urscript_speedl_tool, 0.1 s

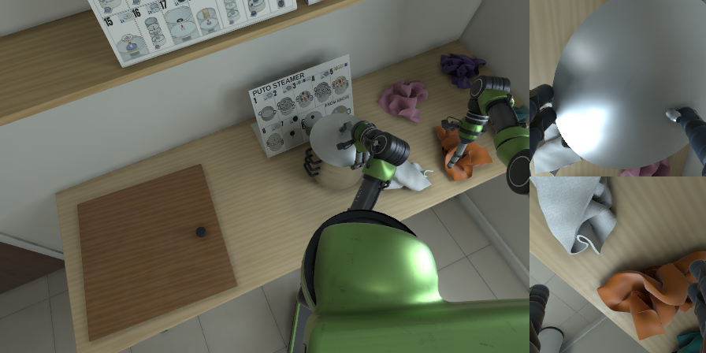R 614 951 564, 1 100 7, 21 -7 97, 126, tips 0 -75 146, 12 74 147, -12 74 147. L 241 876 522, -10 96 27, -31 -29 91, 114, tips 0 65 146, 12 -66 147, -12 -65 147. Base. Camera 1131, -4 90 43, 100 5 0

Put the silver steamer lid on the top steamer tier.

speedl(in_tool([0.000, 0.000, 0.000, 0.00, 0.00, 0.00]), a=5) # right
rq_move(0) # right
set_thumb([0.000, 0.000, 0.000]) # right
set_index([0.000, 0.000, 0.000]) # right
set_middle([0.000, 0.000, 0.000]) # right
speedl(in_tool([-0.008, -0.004, 0.007, 0.00, 0.00, 0.00]), a=5) # left
rq_move(55) # left
set_thumb([0.000, 0.000, 0.000]) # left
set_index([0.000, 0.000, 0.000]) # left
set_middle([0.000, 0.000, 0.000]) # left
set_base([0.000, 0.000, 0.00])
